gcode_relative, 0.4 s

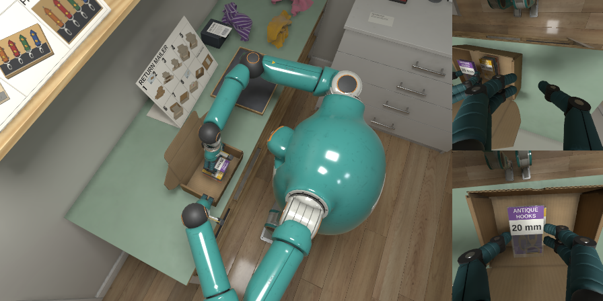R 367 101 959, -2 -1 -100, 3 100 -1, 51, tips 0 -35 145, 12 33 146, -12 33 146. L 311 312 1018, 16 -25 -95, 1 97 -26, 35, tips 0 26 146, 12 -25 147, -12 -25 147. Base. Camera 77 483 2032, 23 -37 -90, -90 -43 -5

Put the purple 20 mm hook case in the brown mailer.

T1 G91 G1 X10.5 Y13.7 Z-31.0 A0.0 B0.0 C0.0 S36.0
T2 G91 G1 X0.0 Y0.0 Z0.0 A0.0 B0.0 C0.0 S34.7
